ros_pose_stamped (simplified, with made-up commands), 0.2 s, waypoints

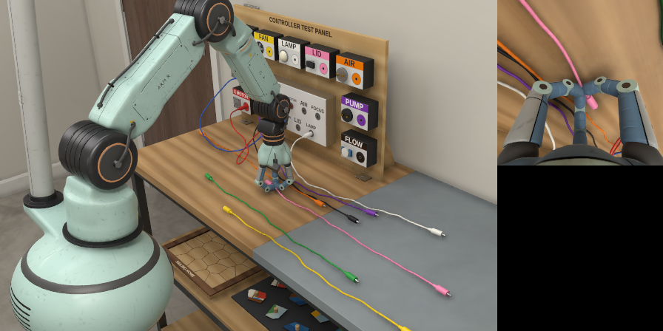R 495 77 -2, 0 0 -100, -38 92 0, 0, tips 0 0 130, 8 7 130, -9 5 130. Base. Camera -428 -1063 828, 53 72 -45, 79 -62 -7
pose: {position: {x: 0.4951, y: 0.0775, z: -0.0022}, orientation: {x: -0.194, y: 0.981, z: 0.002, w: 0.003}}
gripper: {position: 0.0000}
thumb: {thumb_x: 0.0000, thumb_y: -0.0002, thumb_z: 0.1303}
index: {index_x: 0.0082, index_y: 0.0070, index_z: 0.1302}
middle: {middle_x: -0.0088, middle_y: 0.0049, middle_z: 0.1299}
base: {forward: 0.0000, left: 0.0000, turn_left: 0.000}

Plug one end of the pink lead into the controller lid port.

pose: {position: {x: 0.4951, y: 0.0774, z: -0.0002}, orientation: {x: -0.194, y: 0.981, z: 0.002, w: 0.003}}
thumb: {thumb_x: 0.0000, thumb_y: 0.0101, thumb_z: 0.1220}
index: {index_x: -0.0052, index_y: -0.0033, index_z: 0.1184}
middle: {middle_x: 0.0055, middle_y: -0.0030, middle_z: 0.1185}
